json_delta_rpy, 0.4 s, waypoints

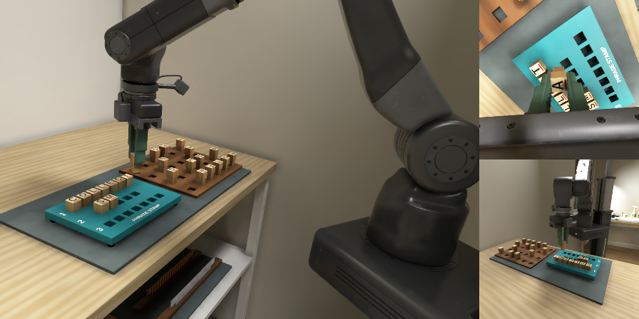R 471 358 113, 0 0 -100, -100 -8 0, 19. Base. Camera -258 613 403, 77 -54 -34, -53 -84 13

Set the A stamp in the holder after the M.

{"arm": {"position": {"x": -39.3, "y": 45.0, "z": -14.9}, "rotation": {"roll": 0.2, "pitch": 0.1, "yaw": 27.6}, "grip": 0.00}}
